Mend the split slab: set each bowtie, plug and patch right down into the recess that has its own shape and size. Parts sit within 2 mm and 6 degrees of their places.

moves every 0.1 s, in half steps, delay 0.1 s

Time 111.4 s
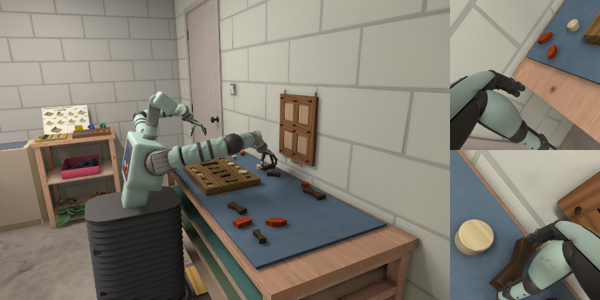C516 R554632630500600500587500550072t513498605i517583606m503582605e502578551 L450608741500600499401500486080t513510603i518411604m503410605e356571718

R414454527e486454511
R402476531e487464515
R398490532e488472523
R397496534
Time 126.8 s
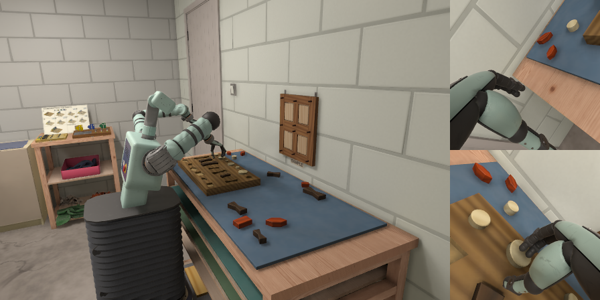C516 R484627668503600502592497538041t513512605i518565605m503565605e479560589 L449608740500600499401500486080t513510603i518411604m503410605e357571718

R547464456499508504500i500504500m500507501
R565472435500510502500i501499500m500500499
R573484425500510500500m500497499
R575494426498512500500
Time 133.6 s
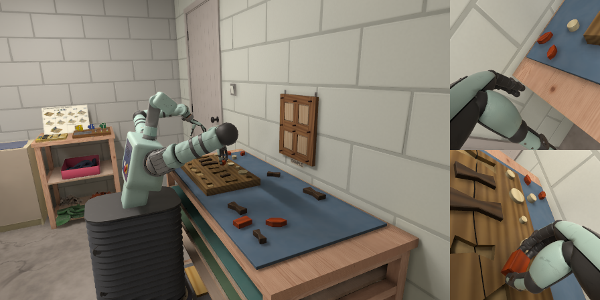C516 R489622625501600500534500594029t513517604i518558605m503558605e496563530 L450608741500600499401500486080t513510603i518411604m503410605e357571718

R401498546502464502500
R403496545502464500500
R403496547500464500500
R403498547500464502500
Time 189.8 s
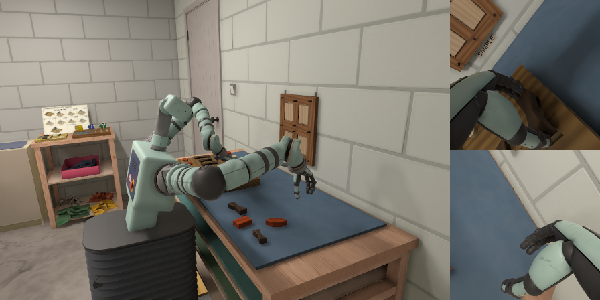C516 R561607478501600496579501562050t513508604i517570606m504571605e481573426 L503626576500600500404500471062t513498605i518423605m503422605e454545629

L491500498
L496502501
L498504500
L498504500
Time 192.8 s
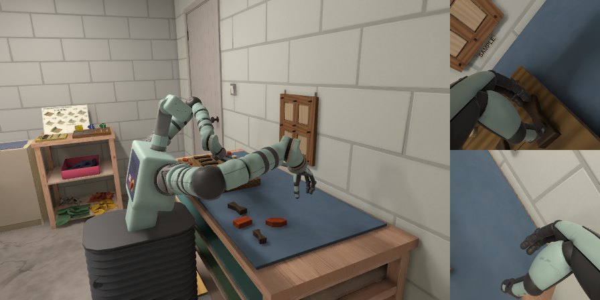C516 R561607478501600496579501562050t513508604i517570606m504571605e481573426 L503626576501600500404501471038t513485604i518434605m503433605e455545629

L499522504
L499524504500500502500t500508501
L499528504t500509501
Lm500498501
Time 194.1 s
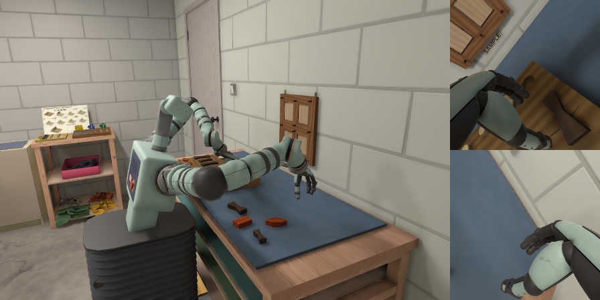C516 R562608478501600496579501562050t513508604i517570606m504571605e482573427 L504623586500600500404500471058t513499605i518428605m504427606e449545637

L504494605t500493500
L506498605502498500500
L506500605502496502500
L504498607
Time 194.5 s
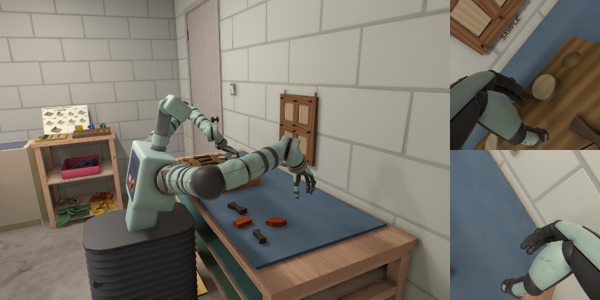C516 R561607478501600496579501562050t513508604i517570606m504571605e481573426 L505622610501600499405500469048t513491605i518431605m504431605e436552654

L502498607500498500500
L502498606e449528532
L504498605502496500500e457520522
L506498605
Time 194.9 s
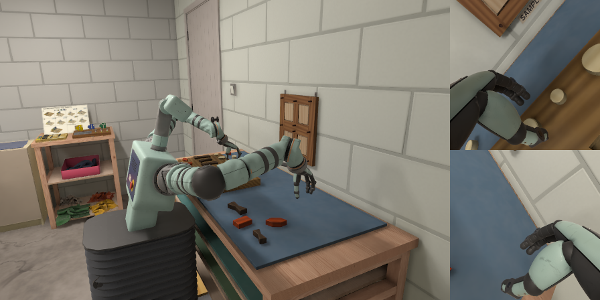C516 R561607478501600496579501562050t513508604i517570606m504571605e481573426 L506622633500600499405500467047t513491605i518431605m504431605e423559663

L506498605
L504498603500498498500
L504498603500496498500
L504498605
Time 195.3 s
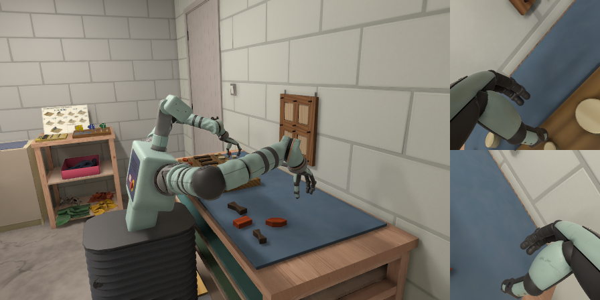C516 R561607478501600496579501562050t513508604i517570606m504571605e481573426 L508622657501600499406500465047t513491605i518431605m504431605e415564668

L504498605502498500500
L504500603502498500500
L505506601502496500500e519512502
L504514593e525512501
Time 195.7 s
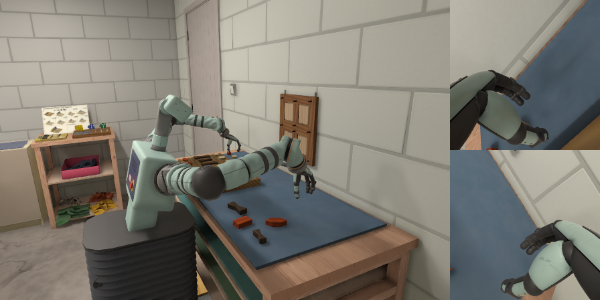C516 R561607478501600496579501562050t513508604i517570606m504571605e481573426 L509623680500600499407500464047t513491605i518431605m504431605e413568669

L503522579
L502528551
L500526522
L499514506
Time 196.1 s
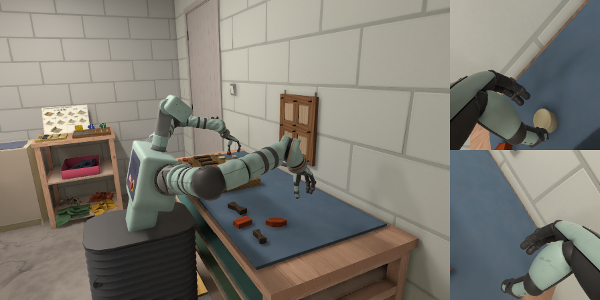C516 R561607479501600496579501562050t513508604i517570606m504571605e481574426 L510629695500600499407500463047t513491605i518431605m504431605e417571670

hold
hold
hold
L498498498
hold
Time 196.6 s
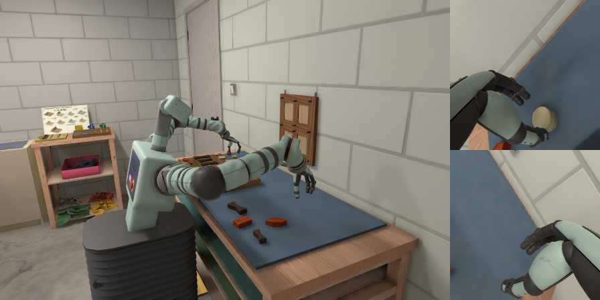C516 R561607478501600496579501562050t513508604i517570606m504571605e481574426 L510630696501600500407500463047t513491605i518431605m504431605e417572670

L498498498
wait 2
L498508498500498500500
L498520498t500498500i500502500m500502500
L498524498t500497500m500501500
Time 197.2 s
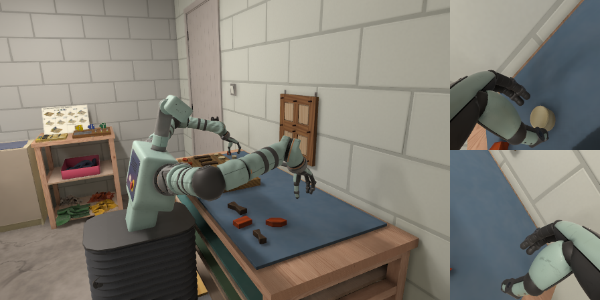C516 R561607478501600496579501562050t513508604i517570606m504571605e481574426 L510632695501600500408500462047t513491605i518431605m504431605e418572670

L498522498t500492500i500506500m500503500
L500514500t500497500i500504500m500504500
L498506500t500496500i500505500m500509500
L498502498t500496500i500505500m500505500
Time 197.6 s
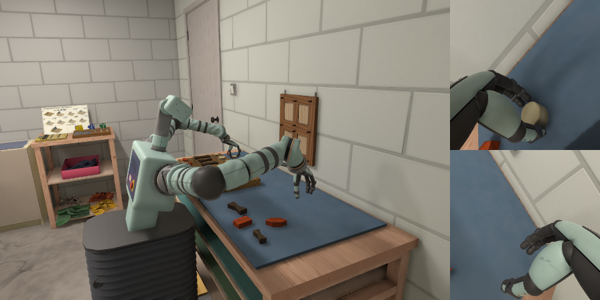C516 R561607479501600496579501562050t513508604i517570606m504571605e481574426 L510636696500600500408500462037t513485605i518436605m504435605e418574671

L498498498i500505500m500505500
Lt500496500i500505500m500504500
Lt500499500i500501500m499500500
Lt500491498i500505498m500501499
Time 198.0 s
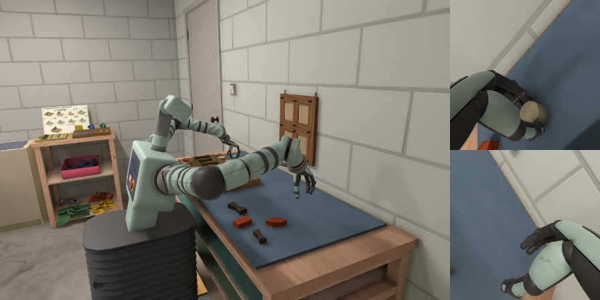C516 R561607478501600496579501562050t513508604i517570606m504571605e481574426 L510637695500600500408500462029t513483605i518441606m504441605e418574671

Lt501483495i499510497m500503498
L498494498t502480494i499513496m500506498
L498476498
L498456492i499514497m501506499
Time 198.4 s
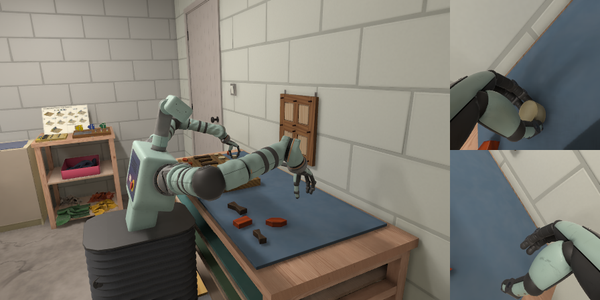C516 R561607479501600496579501562050t513508604i517570606m504571605e481574426 L510636695500600500408500462025t513479604i518441605m503441604e418574671

L501442471500500502500m501506499
L506434446i500514496
L509450421e504466487
L510474404
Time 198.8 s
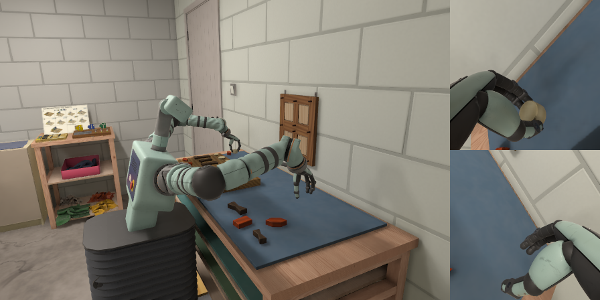C516 R561607479501600496579501562050t513508604i517570606m504571605e481574426 L512624687500600500408500462025t513480604i518442605m503441605e417570670

L511488400
L513496400
L511498400
L511498400
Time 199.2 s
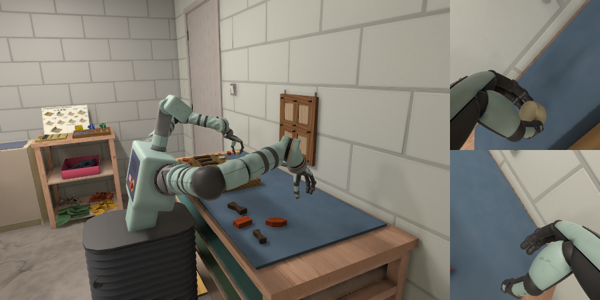C516 R561607478501600496579501562050t513508604i517570606m504571605e481573426 L515622665500600500408500462025t513480604i519442605m504442605e419564667

L511498400
L511496400e546474473
L511498400
L511498400
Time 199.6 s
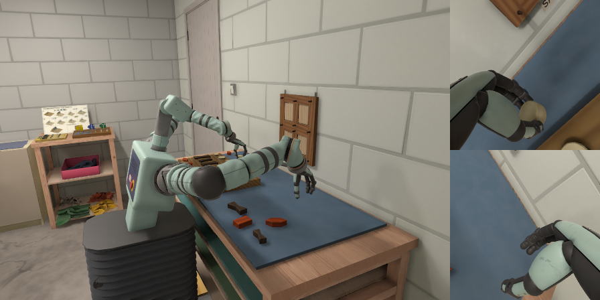C516 R561607478501600496579501562050t513508604i517570606m504571605e481573426 L518622642500600500408500462025t513480604i519442605m504442605e427560662

L511498400
L511498400
L511496400t503482495i499512497
L512496402e556478442
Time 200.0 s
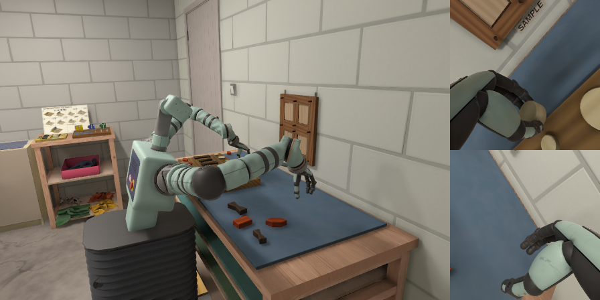C516 R561607478501600496579501562050t513508604i517570606m504571605e481573426 L521622620500600500408500462025t513480604i519442605m504442605e439555654

L510498402e555480436
L510500402e553484435
L509502411498502498500
L508508423t502483496
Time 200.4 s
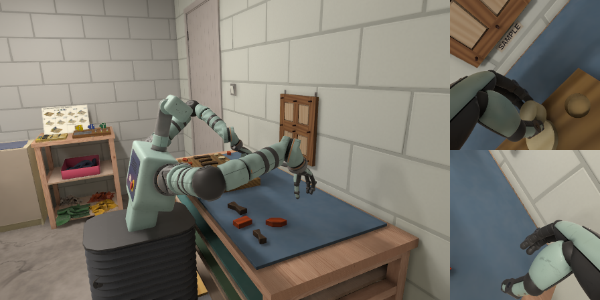C516 R561607478501600496579501562050t513508604i517570606m504571605e481574426 L524623598500600500407500462025t513480604i519442605m504442605e451550640

L504514448m500505498
L503514471t502484496
Li499511497
L498500498
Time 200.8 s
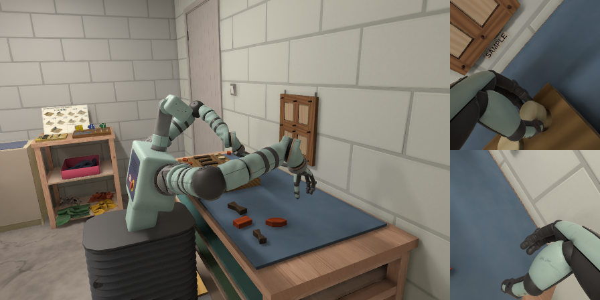C516 R561608478501600496579501562050t513508604i517570606m504571605e481573426 L525626587500600500407500463025t513480604i518442605m503442605e458550631

hold
Lt502485496m500504499
hold
hold
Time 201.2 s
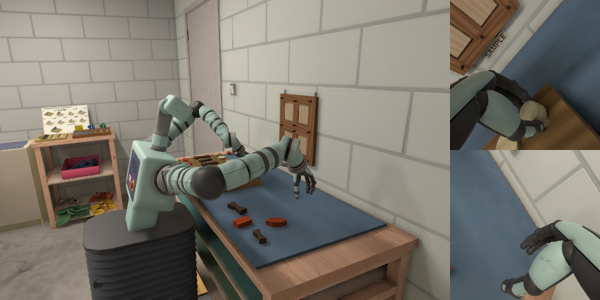C516 R561607478501600496579501562050t513508604i517570606m504571605e481573426 L525626587500600499407500463026t514480604i518442605m503442605e458550630

L497496505
hold
hold
hold
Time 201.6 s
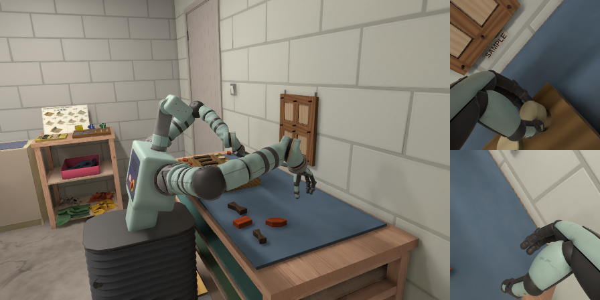C516 R561607478501600496579501562050t513508604i517570606m504571605e481573426 L525626587500600499407500463026t514480604i518442605m503442605e458550631

L494500499504500499500
L492504500506500499500
L494504499
L496504499
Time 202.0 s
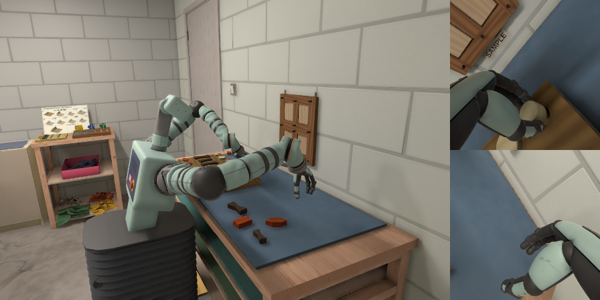C516 R561607478501600496579501562050t513508604i517570606m504571605e481573426 L524627587500600502407501463026t514480604i518442605m503442605e458550630

L496504501t501484496
L496504503
L498504502
L498506500
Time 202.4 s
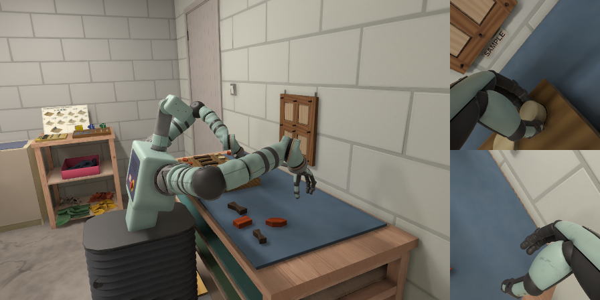C516 R561607478501600496579501562050t513508604i517570606m504571605e481573426 L524628587501600502407501463025t514480604i518442605m503442605e459550630

L496510503
L496512503
L496510503500500502500
Lt501483495i499513496m501505498
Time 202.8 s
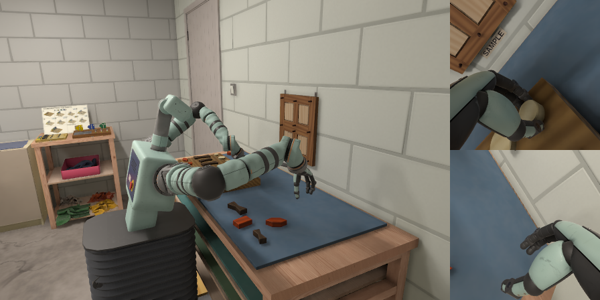C516 R561607478501600496579501562050t513508604i517570606m504571605e481573426 L524630587501600502407501463025t514480604i518442605m503442605e460551630

Lt501482495
hold
Lt500486497i499510498m500504499
L498502502t500495499i500504499m500501499
L498500502t500501500i500499500m500499500
L499494504t500501500i500499500m500499500
L498488502t500502500i500498500m500498500
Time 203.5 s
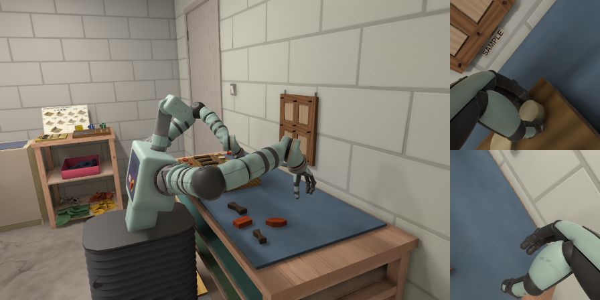C516 R561607478501600496579501562050t513508604i517570606m504571605e481573426 L524630587500600502407501463027t514481604i519441605m504441604e460551629

L496478501t500502500i500498500m500497500
L492470500t500498500i499500500m500500501
L478476494i500501500m500501500
L469486490498500500500t499499500i500501500m500501500
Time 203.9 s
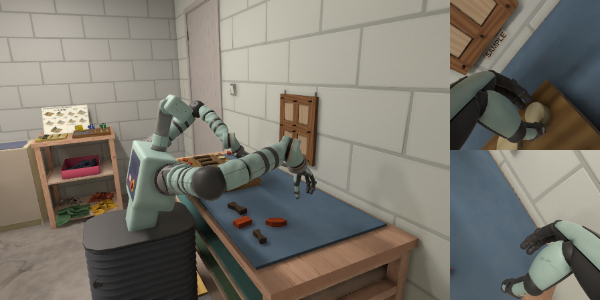C516 R561607478501600496579501562050t513508604i517570606m504571605e481573426 L524626587500600502407501463032t514483604i518439605m504439605e458549630

L476494490496500501500
L487500496i499499500m500499500
L494506501m500499501
L498510502
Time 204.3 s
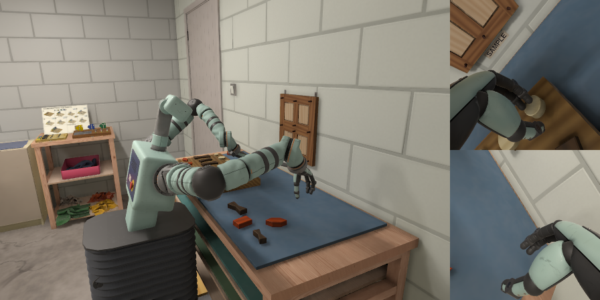C516 R561607478501600496579501562050t513508604i517570606m504571605e481573426 L519625585500600501407500463029t513482604i518440605m504440605e456547630

L498512502
L496518503
L496522503
L498522502m500499500
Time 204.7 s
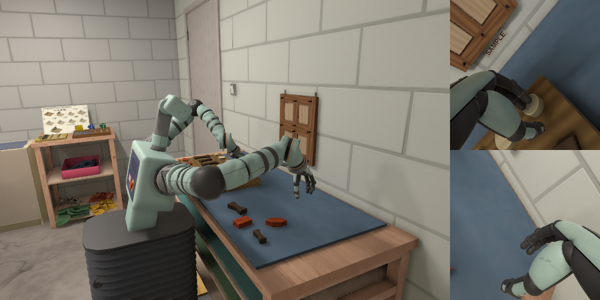C516 R561607478501600496579501562050t513508604i517570606m504571605e481573426 L519627586501600501407501463030t513482604i517439605m503440605e457548630

L498524502498500502500m500498501
L496526503i501499501
L496526503i501498502m500496502
hold
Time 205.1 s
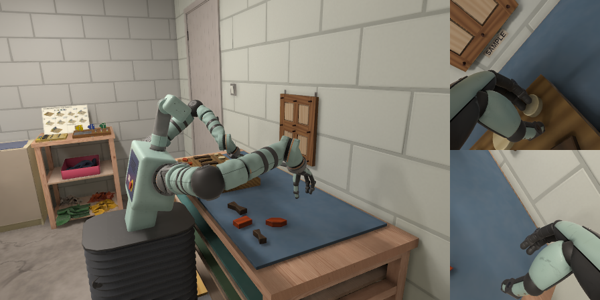C516 R561607478501600496579501562050t513508604i517570606m504571605e482573427 L520627586503600501407503463029t513482604i517440604m503441604e458549630

hold
Li501497502m500495502
L497522505t499503500i501493502m500491502
L494498513i501492502m500490502
L492472532t500502500
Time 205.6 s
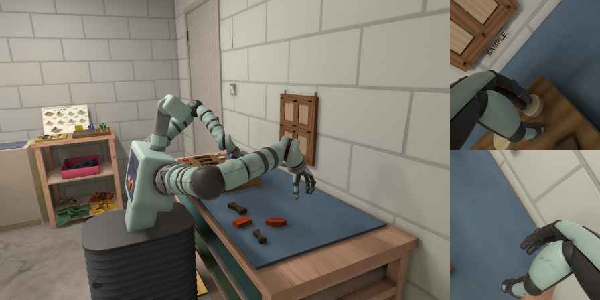C516 R561607478501600496579501562050t513508604i517570606m504571605e482573427 L519627586502600500407502463032t513484604i518440605m504438605e457549631

L490464565499498504500
L481472593500496502500i499501499m500503499
L478486606500496500500i499503499m500505499
L482494609500496500500i499503499e445518564
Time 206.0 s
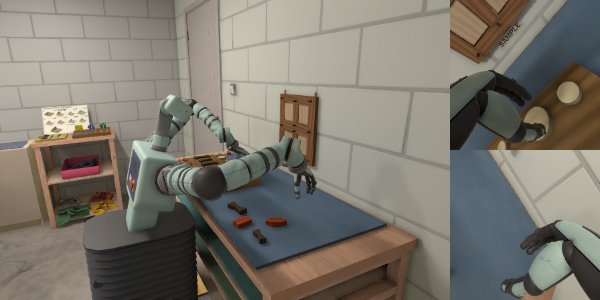C516 R561607478501600496579501562050t513508604i517570606m504571605e481573426 L518622602500600500408500461038t513485604i518434606m504434606e449548641

L486498609
L486500609500496502500
L484498609
L482496609502496500500
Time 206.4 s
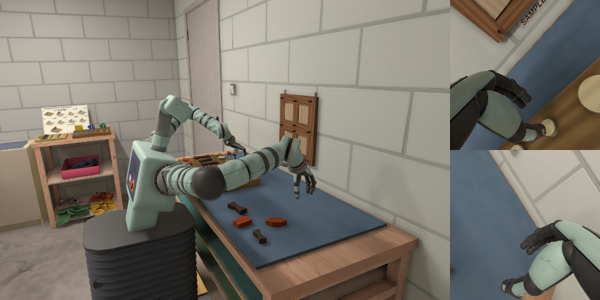C516 R561607478501600496579501562050t513508604i517570606m504571605e481574426 L515622626499600500409499459036t513485604i518436605m504437605e435553655

L482498609502494500500
L484498607e454522527
L484498607500496500500e459520522
L484498609e463522519
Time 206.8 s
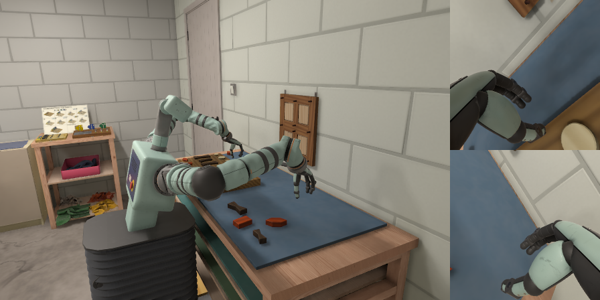C516 R561607478501600496579501562050t513508604i517570606m504571605e481574426 L511622651500600500410500456036t513485604i518436605m504437605e423559664

L484498609502496500500
L484498609502496500500
L484496607502496500500
L484498605502496500500
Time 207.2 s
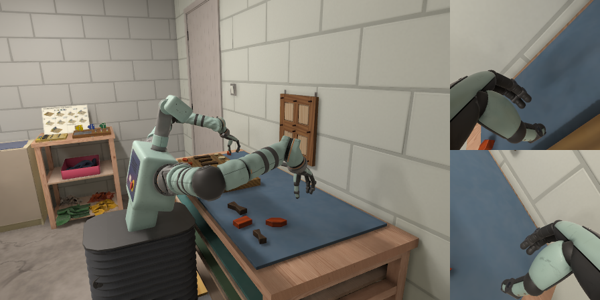C516 R561607478501600496579501562050t513508604i517570606m504571605e481574426 L508622675500600500411500454036t513485604i518436605m504437605e414564668

L484498607502496500500
L484498607500496500500
L484500607500496500500e519514502
L486504605502496500500
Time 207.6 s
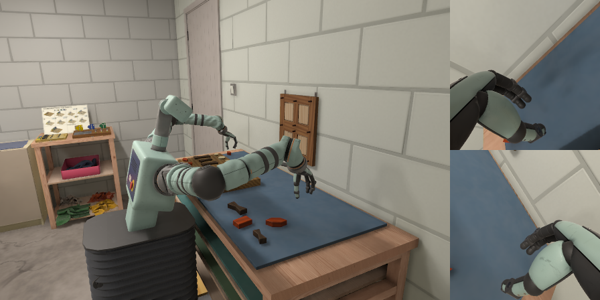C516 R561607478501600496579501562050t513508604i517570606m504571605e481574426 L505622699499600499413499451036t513485604i518436605m504437605e413568670

L488512596502496500500
L487522582502496500500
L490528555
L497528525
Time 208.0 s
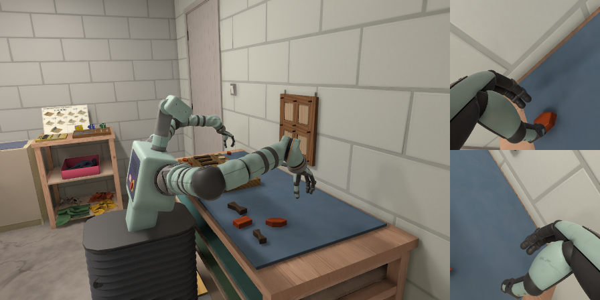C516 R561607479501600496579501562050t513508604i517570606m504571605e481574426 L503626719500600499414499449036t513485604i517436605m504437605e419573670

L499514506
L498502498
hold
hold
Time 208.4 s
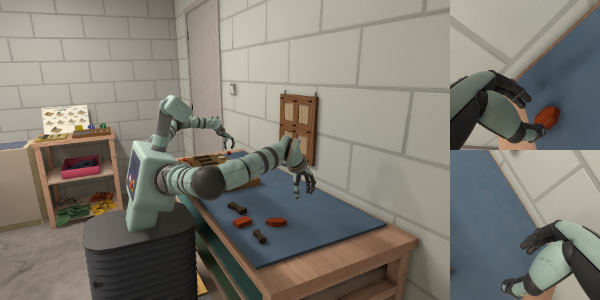C516 R561607478501600496579501562050t513508604i517570606m504571605e481574426 L503629722500600500414500449036t513485604i517436605m504437605e421576671

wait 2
L499496496
hold
L499496496
hold
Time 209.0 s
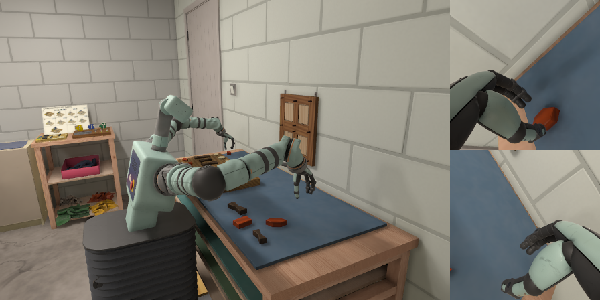C516 R561607479501600496579501562050t513508604i517570606m504571605e481574426 L503629721500600500414500449036t513485604i517436605m504437605e421576671

L498498498
hold
L498506498
L498518498
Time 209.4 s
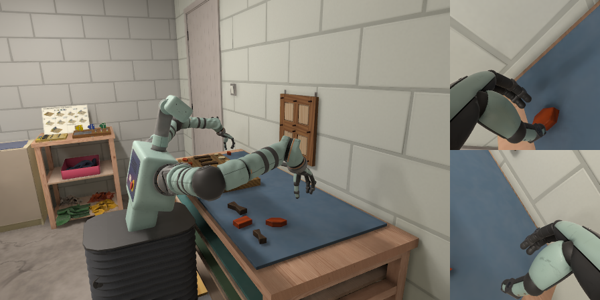C516 R561607479501600496579501562050t513508604i517570606m504571605e481574426 L503629721500600500414500449036t513485604i517436605m504437605e421576671

L498526500500498498500t500499500i500501500m500501500
L498526500t500492499i500505499m500503499
L498520498t500496500i500505500m500505500
L498510498t500492500i500509500m500510500
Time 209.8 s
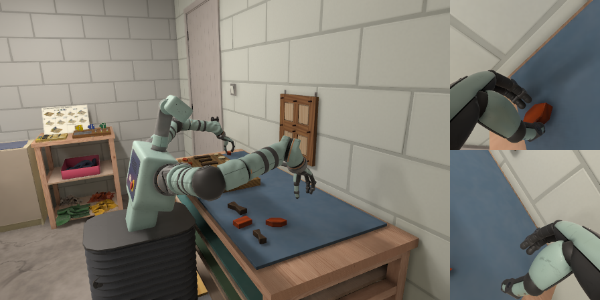C516 R561607479501600496579501562050t513508604i517570606m504571605e481574426 L503636721500600500415500448030t513481604i517439605m504438605e421578671

L498502498t500499500i500500501m499500500
Lt500491498i500505499m500502499
L496498499t500498500i500504500m500504500
Lt500498501i500505500m500504501
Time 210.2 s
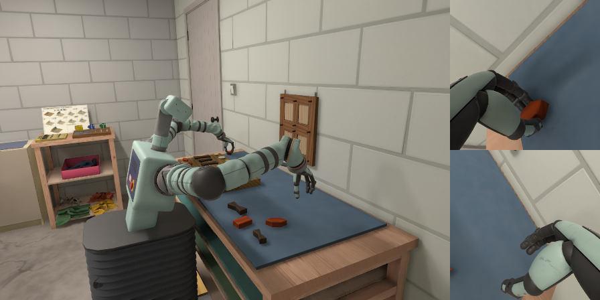C516 R561607478501600496579501562050t513508604i517570606m504571605e481574426 L503637721500600500415500448019t513476604i518444605m503443605e421579671

Lt500502500i500501500m500499500
L498498498t501492498i500504498m500500499
Lt501484495i500508497m500503498
L498486498t502481493i500511496m500505498
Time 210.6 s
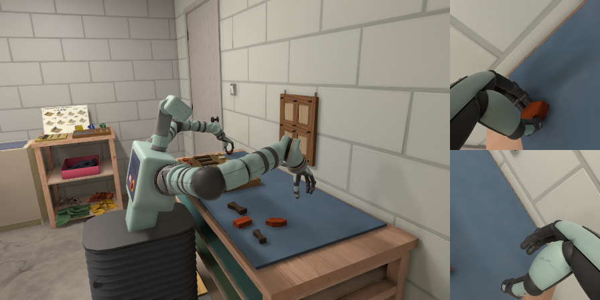C516 R561607478501600496579501562050t513508604i517570606m504571605e481574426 L503637721500600500415500448018t513476604i518446605m503444605e421579671

L497464496t502483494
L491444483t502483494i499512496m500507498e488468492
L478430461500498500500i499513496e464458495
L464438438500496500500e440462497
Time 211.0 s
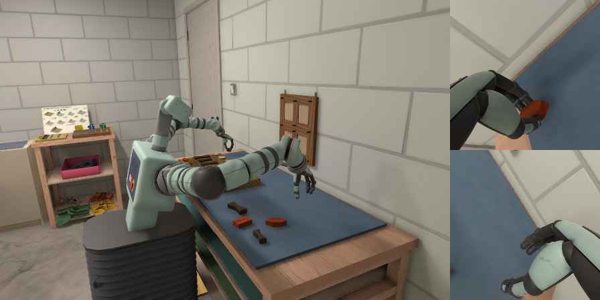C516 R561607479501600496579501562050t513508604i517570606m504571605e481574426 L501628719500600500415500448016t513474604i518446605m503445605e419575671

L452462420500494500500m501506498
L448482410
L448492408498496500500
L447498406498494500500
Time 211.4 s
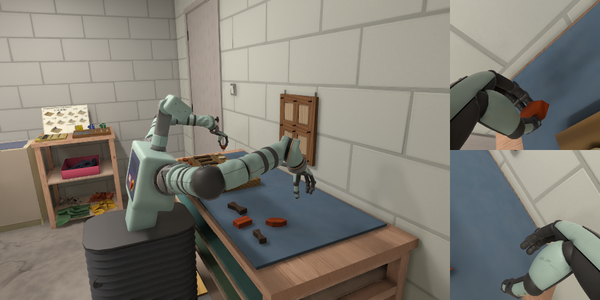C516 R561607478501600496579501562050t513508604i517570606m504571605e481573426 L491621701501600501417501445016t513474604i518446605m504445605e402569670

L447498406
L448496410498496502500
L451498418498496502500
L463498434498496500500
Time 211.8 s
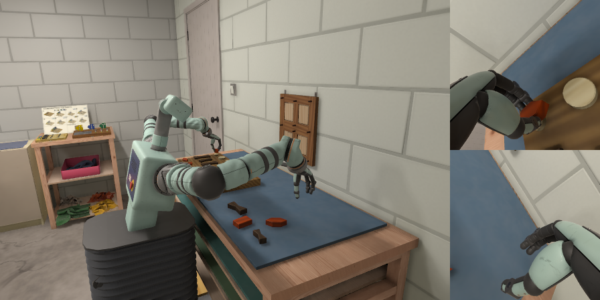C516 R561607478501600496579501562050t513508604i517570606m504571605e481573426 L480621682501600501419501441016t513474604i518446605m504445605e387572669

L473498454
L485498474
L492498489
hold
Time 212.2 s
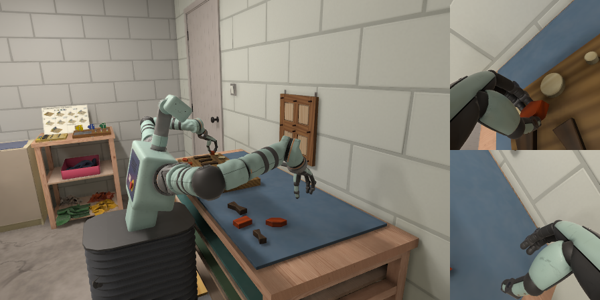C516 R561607478501600496579501562050t513508604i517570606m504571605e481573426 L476621673501600501420501440016t513474604i518446605m504445605e382574668

hold
hold
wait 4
L498496500 B499498500
B495491500
